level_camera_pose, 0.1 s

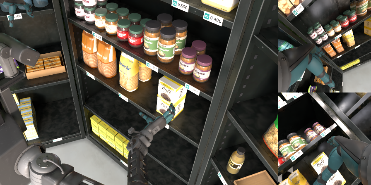R 95 997 902, -2 5 100, 94 -34 4, 96, tips 15 -30 112, 21 124 112, 4 125 113, -13 125 110. L -554 712 1213, 0 100 0, -60 0 -80, 96, tips 15 12 123, 21 -106 124, 4 -106 125, -13 -107 122. Camera 2148, 1 70 71, 100 -1 0
R524749475498505600594466504096t500500500i500500500m500500500r500500500 L361678553500600500440500420096t500500500i500500500m500500500r500500500

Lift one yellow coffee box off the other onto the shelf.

R528755477513500599595471487096i500500501m500500501
